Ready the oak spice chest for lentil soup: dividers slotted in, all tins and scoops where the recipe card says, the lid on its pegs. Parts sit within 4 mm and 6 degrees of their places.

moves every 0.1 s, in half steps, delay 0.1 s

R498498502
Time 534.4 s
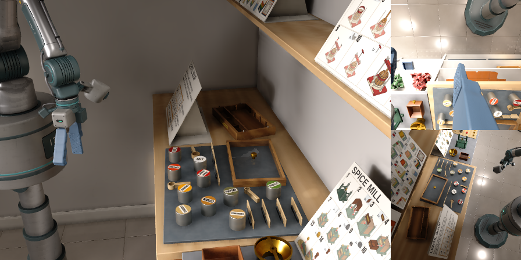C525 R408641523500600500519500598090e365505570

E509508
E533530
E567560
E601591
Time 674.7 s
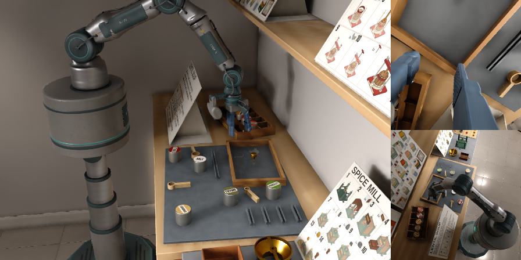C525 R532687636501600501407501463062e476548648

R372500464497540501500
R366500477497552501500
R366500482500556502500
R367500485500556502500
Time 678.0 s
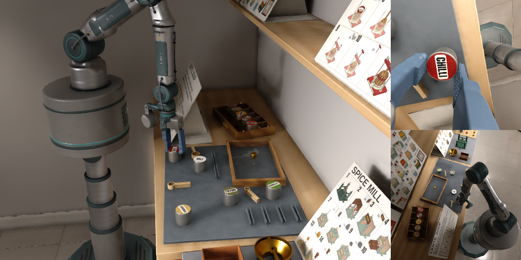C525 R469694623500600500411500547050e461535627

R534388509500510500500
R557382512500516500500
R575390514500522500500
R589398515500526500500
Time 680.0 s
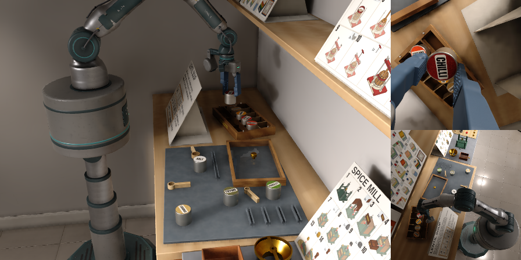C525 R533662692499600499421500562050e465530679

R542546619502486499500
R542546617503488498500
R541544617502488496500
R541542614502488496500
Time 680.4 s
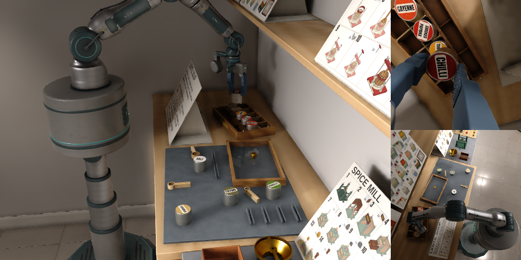C525 R541671716499600499416499555050e472546693

R537540609502488499500
R530534585502490499500
R521522557502492499500
R510508526
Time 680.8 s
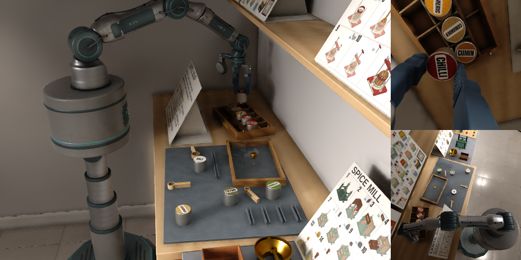C525 R549679738499600499412499548050e475565705

hold
hold
R498498496
R499500498
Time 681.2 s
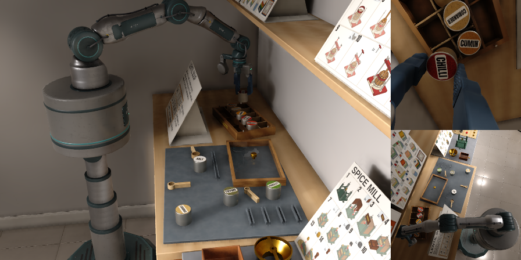C525 R551680742499600500411499546050e475569707

R497512499499500498500
R496520497
R496528497
R498526496
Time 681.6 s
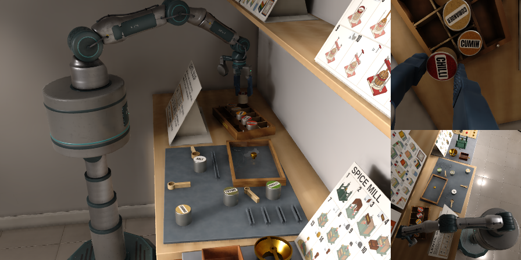C525 R551683742500600499411500546050e476571707

R498528496
R498528496
R496530497
R496528497
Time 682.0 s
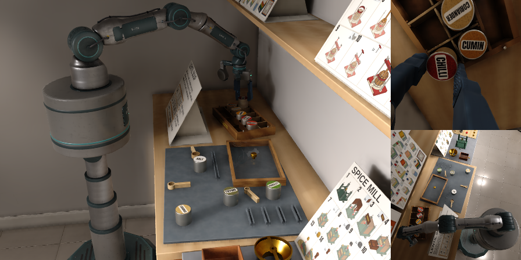C525 R551690742500600499411500546050e476576707

R498520496
R498514496
R498504496
hold
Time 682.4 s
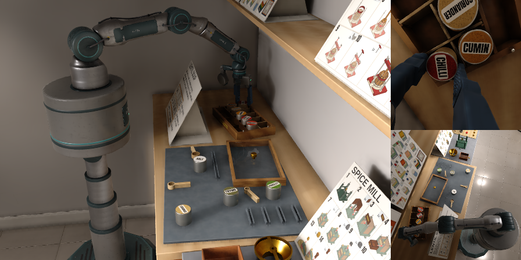C525 R551695742500600499411500546050e477580707

hold
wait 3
R497496495
hold
hold
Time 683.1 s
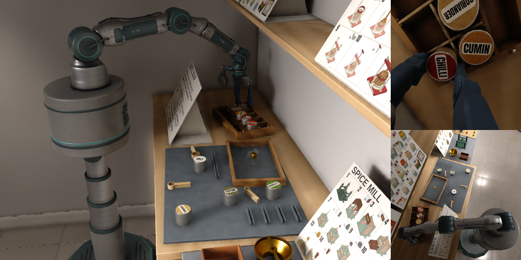C525 R551695741500600500411500546050e477580707

hold
R497496499500500500510
R497496499500500500507
R495496498
hold
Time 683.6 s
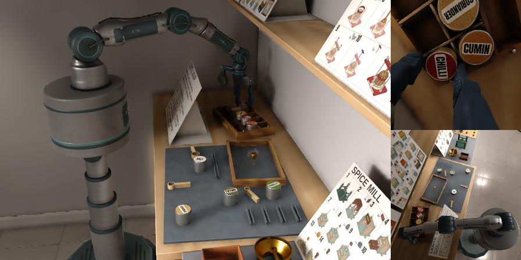C525 R551695742500600499411500546060e477580707

hold
hold
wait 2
R496470497
R496442493502500499505
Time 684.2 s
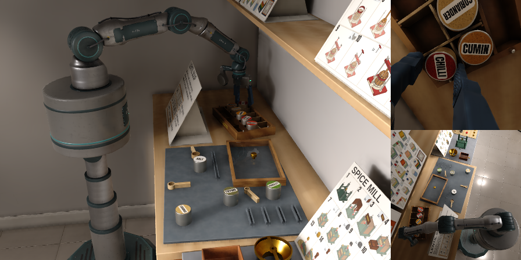C525 R551695741500600499411500546057e477579707

R492428468502506499500
R484442434500514500500
R478468400500522500500
R475490381500526500500
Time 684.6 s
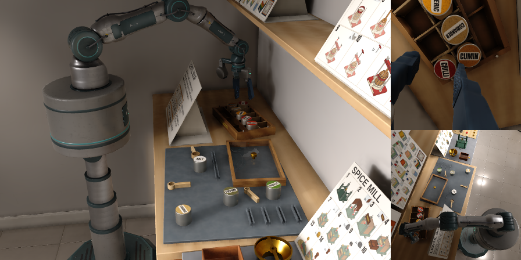C525 R549683733501600500414501552062e476566704

R473502368499530503500
R474502366498530501500
R474502365498530501500
R474502365500530500500
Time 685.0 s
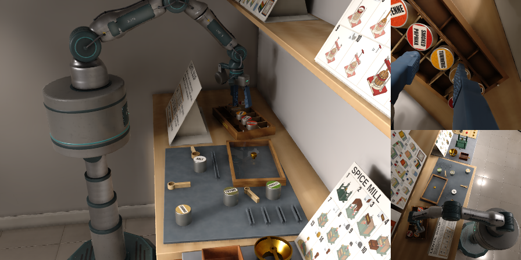C525 R544684707500600500427500568062e476554691

R474504365500530500500
R474504365499530501500
R472504366499530502500
R473502367498530499500
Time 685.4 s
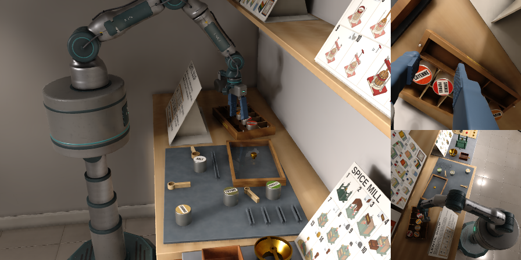C525 R539685680500600501443499582062e477548675

R474504368498530499500
R475504368497528501500
R473502367499526502500
R471502369500524500500
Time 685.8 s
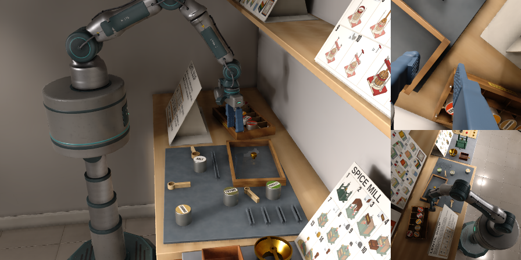C525 R534686652500600500461500592062e476546659

R466502368498518499500
R460502372498510499500
R456500373497500501500
R452500375498492501500
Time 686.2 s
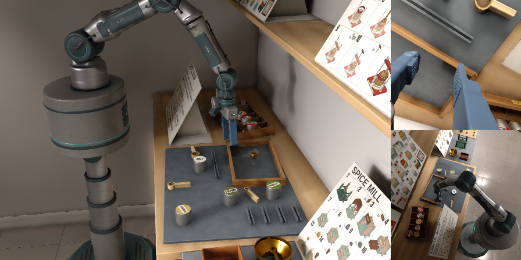C525 R527687625500600501471499596062e473545642

R447500377498484499500
R442500380498478499500
R441498381498474499500
R438498382500470500500
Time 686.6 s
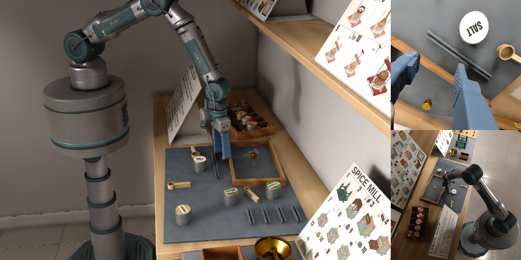C525 R517688600501600501460500592062e467545626

R438498381500470500500
R439498381497470501500
R439498381497470501500
R439500381497470501500
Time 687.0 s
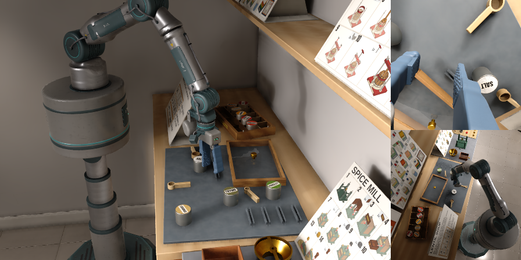C525 R504688575500600501441500581062e459547611

R438500380498472499500
R438498381500472500500
R439498382499470501500
R439498381497470500500
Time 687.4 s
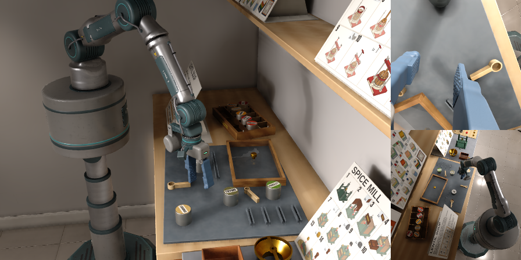C525 R492688550500600501426499567062e450551597

R441498385497472500500
R445498391497474500500
R455500414498478501500
R467498440497484499500
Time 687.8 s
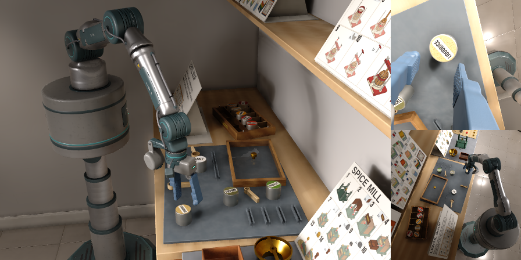C525 R481689527500600501414500551062e441559586

R483496470
hold
R499498503500500500500
hold
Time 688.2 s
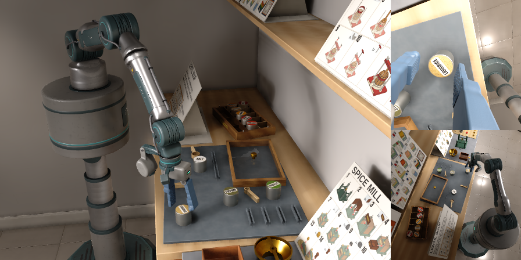C525 R478689521500600500412500547062e438562582

hold
R496496502
hold
R496500502
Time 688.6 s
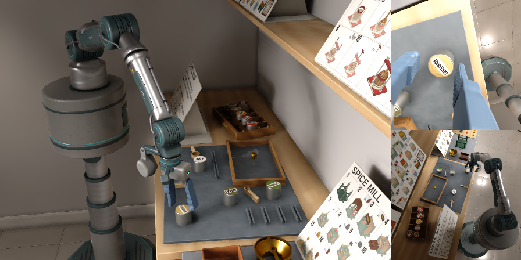C525 R478689521500600501412500547062e438563582

R496506502
R498516501
R500522500
R503524501
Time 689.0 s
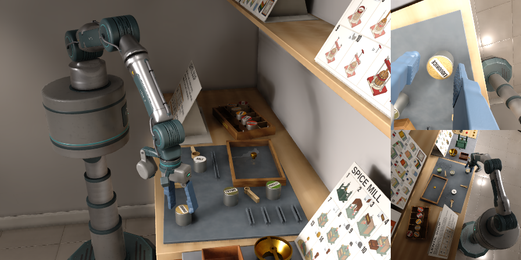C525 R478691521500600501412500547062e438564582

R501520502
R501512502498500501460
R500504500498500501460
R498500501500500500460
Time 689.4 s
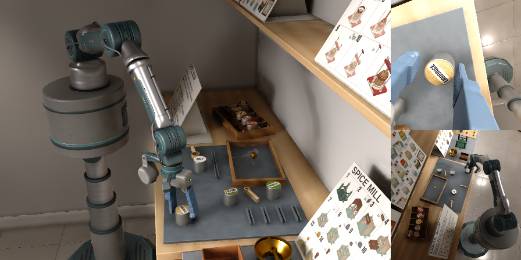C525 R478695520500600500411500547060e439568581

R496498502499500498460
R496498502499500498490
R497498504500500500490
R499498503500500500490
